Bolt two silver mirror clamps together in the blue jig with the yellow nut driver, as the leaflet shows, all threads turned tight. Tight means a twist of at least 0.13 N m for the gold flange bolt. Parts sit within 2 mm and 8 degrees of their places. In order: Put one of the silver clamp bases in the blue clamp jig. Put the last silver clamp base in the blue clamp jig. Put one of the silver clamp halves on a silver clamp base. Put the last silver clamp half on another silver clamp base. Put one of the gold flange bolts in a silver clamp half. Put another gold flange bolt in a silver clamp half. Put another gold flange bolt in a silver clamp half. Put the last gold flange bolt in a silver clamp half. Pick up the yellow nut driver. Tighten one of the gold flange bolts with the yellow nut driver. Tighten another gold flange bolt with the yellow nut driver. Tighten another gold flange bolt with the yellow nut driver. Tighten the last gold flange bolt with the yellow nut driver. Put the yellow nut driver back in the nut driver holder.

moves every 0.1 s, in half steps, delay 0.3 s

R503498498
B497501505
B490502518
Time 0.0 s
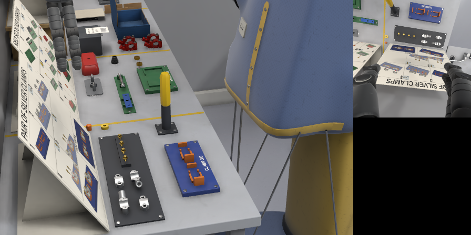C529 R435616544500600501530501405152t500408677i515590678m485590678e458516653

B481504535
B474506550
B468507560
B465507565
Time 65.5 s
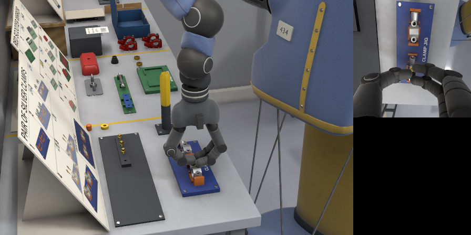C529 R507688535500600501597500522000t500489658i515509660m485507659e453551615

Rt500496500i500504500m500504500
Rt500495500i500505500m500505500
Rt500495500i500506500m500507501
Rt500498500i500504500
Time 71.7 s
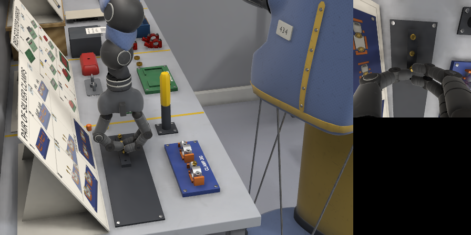C529 R462691559500600500598500522000t500488658i515508660m485508659e437554653

R547472469
R568486454
R583494440e523494422
R592498436502498499500e528494413
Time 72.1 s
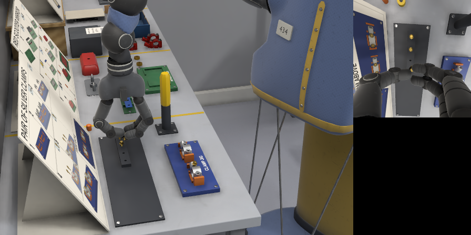C529 R465681557500600500598500522000t500488658i515508660m485508659e440548654

R594496435e528498413
R595498436500500500500e528504413
R592498436e532504415
R587498439e534506421
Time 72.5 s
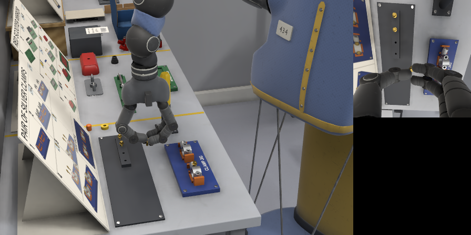C529 R481680546500600501598500522000t500488658i515508660m485507659e446546638

R577498446e530506432
R556502462
R535506477
R517508490
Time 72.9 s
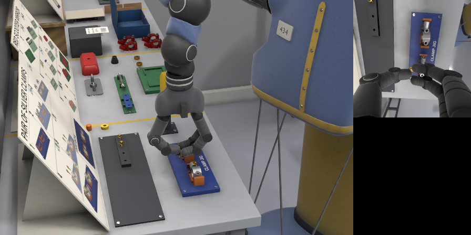C529 R500680533499600501598501522000t500488658i515508660m485507659e454546619

R508508497
hold
hold
R502498499
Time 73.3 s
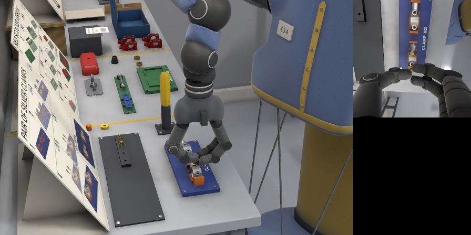C529 R509681527499600501598500522000t500488658i515508660m485507659e458547611

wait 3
R503498500
hold
hold
R503506500
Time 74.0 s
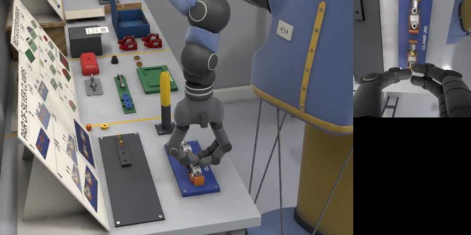C529 R509682527500600500598500522000t500488658i515508660m485507659e457548611

R503514500
R503516500
R503512500
R503512500
R503512500
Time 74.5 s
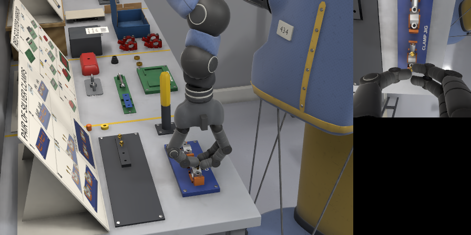C529 R509684527500600500598500522000t500488658i515508660m485507659e457549610

R503510500
R503506500
Rt500501500i500499500
Rt500499500i500501500m500501500
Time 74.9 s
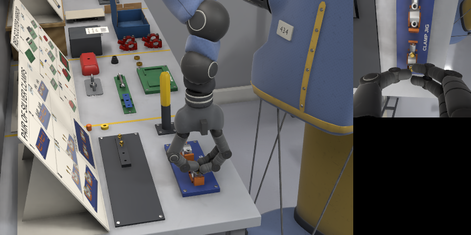C529 R509687527500600500598500522000t500488658i515508660m485507659e456551609

Rt500497500i500502500m500503500
Rt500496500i500504500m500504500
Rt500495500i500505500m500505500
Rt500497500i500505500m500505500
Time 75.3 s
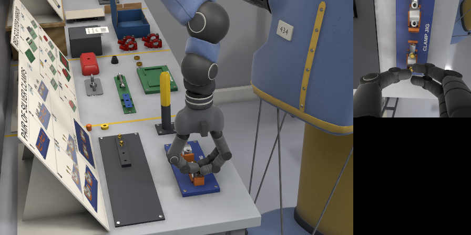C529 R509688527500600500598500522000t500487658i515509660m485508659e456552609

Rt500499500i500504500m500504501
Rm500503501
Rm500502501
hold
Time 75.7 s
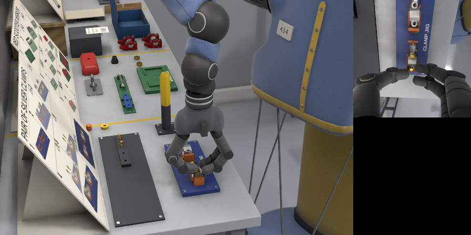C529 R509688527500600500598500522009t500482658i515515660m485514659e456552609

hold
R500486500t500497500i500503500m500503500
R500476503
R489476513e498484521
R473486524e489488535
R450492544
